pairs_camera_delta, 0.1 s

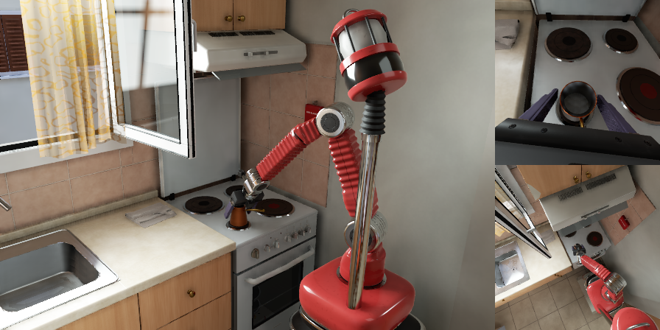R -43 208 1922, -30 56 77, 89 -14 44, 96. Camera 860, 1 -94 -33

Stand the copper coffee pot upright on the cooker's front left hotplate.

position x=+2 y=-3 z=-5 grip=+14
